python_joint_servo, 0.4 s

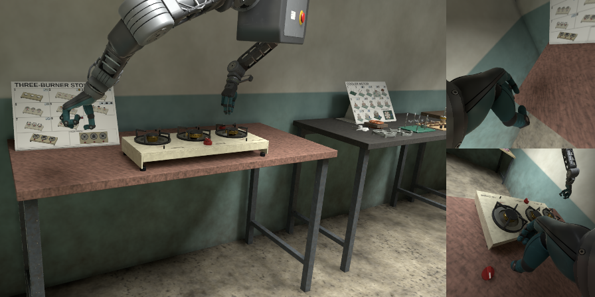R joints 41 84 -86 97 128 -50 -113, 308 -415 152, 1 1 -100, -11 99 1, 49, tips 15 15 124, 24 78 126, 6 79 126, -10 41 66. L joints 28 70 -62 106 21 -53 82, 486 399 176, 0 -1 -100, -92 -39 0, 18, tips 17 -24 106, 17 -71 107, 6 -43 74, -10 -40 66. Torso joints 589. Base. Camera -439 1311 490, 39 -88 -27, -90 -42 6
right.servo_j([0.717, 1.461, -1.503, 1.686, 2.229, -0.874, -1.979])
right.gripper.move(0.049)
right.move_thumb(0.015, 0.015, 0.124)
right.move_index(0.024, 0.078, 0.126)
right.move_middle(0.006, 0.079, 0.126)
right.move_ring(-0.010, 0.041, 0.066)
left.servo_j([0.489, 1.222, -1.084, 1.855, 0.365, -0.918, 1.429])
left.gripper.move(0.018)
left.move_thumb(0.017, -0.024, 0.106)
left.move_index(0.017, -0.071, 0.107)
left.move_middle(0.006, -0.043, 0.074)
left.move_ring(-0.010, -0.040, 0.066)
torso.move(0.589)
base.move(0.000, 0.000, 0.000)

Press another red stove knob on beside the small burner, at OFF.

right.servo_j([0.749, 1.254, -1.618, 1.329, 2.299, -0.981, -2.249])
left.servo_j([0.489, 1.222, -1.084, 1.856, 0.365, -0.919, 1.428])
left.gripper.move(0.019)
